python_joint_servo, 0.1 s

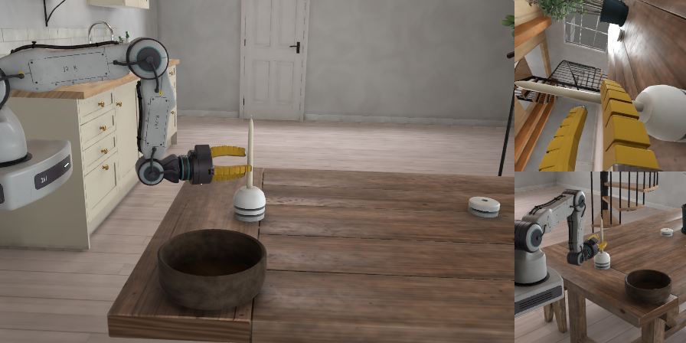R joints -22 75 113 -97 61, 597 216 145, 93 37 -1, 17 -45 -87, 42. Torso joints 535. Camera 662 -982 490, -3 96 -29, 100 4 3
arm.servo_j([-0.380, 1.304, 1.975, -1.696, 1.065])
arm.gripper.move(0.042)
torso.move(0.535)

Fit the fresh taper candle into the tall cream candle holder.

arm.servo_j([-0.380, 1.228, 2.148, -1.726, 1.059])
arm.gripper.move(0.041)
